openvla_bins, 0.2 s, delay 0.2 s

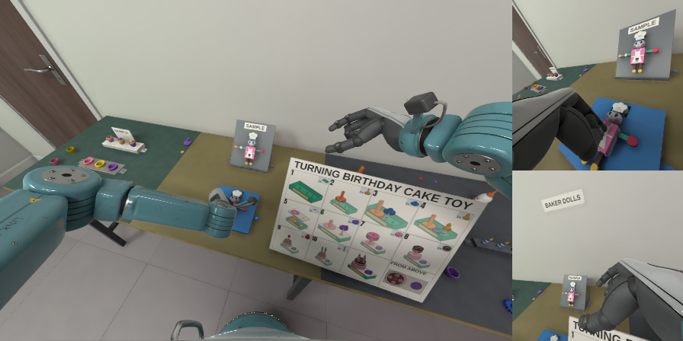R 171 -74 412, -72 24 65, 34 -70 63, 41, tips 15 8 124, 15 85 126, 6 43 74. L -94 122 651, 23 43 87, 64 61 -47, 0, tips 21 -44 80, 18 -45 123, 7 -43 75. Base. Head 0 48. Camera 605, 0 -67 -74

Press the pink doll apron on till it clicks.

128 128 128 128 128 128 109 128 128 128 128 128 128 128 128 128 128 131 131 128 128 128 0 128 128 128 128 128 128 128 128 128 128 128 128 128 128
